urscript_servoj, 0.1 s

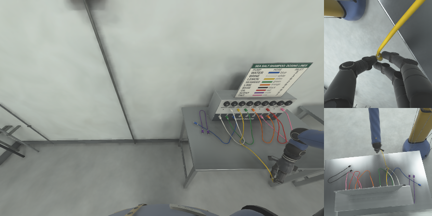R joints 74 85 -115 89 -70 4 136, 334 -791 875, -37 7 -93, 68 -66 -32, 0, tips 0 -13 176, 15 18 179, -15 -2 173. Torso joints 925. Base. Camera 137 -13 1746, 73 -1 -68, -1 -100 -1
servoj([1.2915, 1.4906, -2.0068, 1.5609, -1.2291, 0.0762, 2.3667])
rq_move(255)
set_thumb([0.000, -0.013, 0.176])
set_index([0.015, 0.018, 0.179])
set_middle([-0.015, -0.002, 0.173])
set_torso([0.925])
set_base([0.000, 0.000, 0.0000])

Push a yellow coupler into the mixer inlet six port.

servoj([1.3156, 1.5006, -1.9895, 1.6123, -1.2843, -0.0601, 2.2854])
set_thumb([0.000, 0.009, 0.165])
set_index([0.015, -0.010, 0.166])
set_middle([-0.015, -0.011, 0.168])
set_base([0.000, 0.000, -0.0004])
